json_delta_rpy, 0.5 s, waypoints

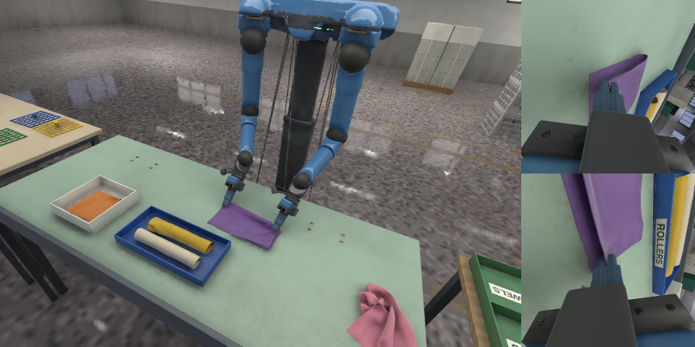R 441 -132 24, 72 -2 -69, 69 -3 72, 2. L 466 128 24, 70 -17 -70, 68 -17 72, 3. Base. Camera 1186 326 824, -75 -31 -58, -43 90 8

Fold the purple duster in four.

{"right": {"position": {"x": -5.4, "y": -0.5, "z": 0.3}, "grip": 0.18}, "left": {"position": {"x": 0.1, "y": 0.1, "z": 0.7}, "grip": 0.19}, "base": {"forward": 0.0, "left": -0.1, "turn_left": 0.0}}
